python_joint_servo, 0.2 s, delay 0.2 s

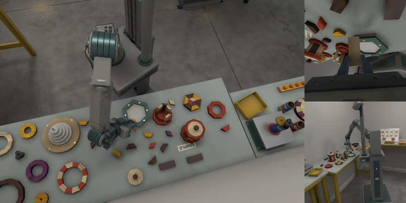R joints -63 39 -15 102 -137 -79 1, 221 411 107, -70 1 -71, 29 -91 -29, 31. Torso joints 545. Base. Camera 364 645 1097, -28 -24 -93, -77 63 6
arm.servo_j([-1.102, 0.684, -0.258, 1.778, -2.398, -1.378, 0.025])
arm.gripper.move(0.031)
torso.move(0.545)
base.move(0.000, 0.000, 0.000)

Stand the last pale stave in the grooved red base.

arm.servo_j([-1.189, 0.751, -0.184, 1.808, -2.183, -1.461, 0.421])
arm.gripper.move(0.018)
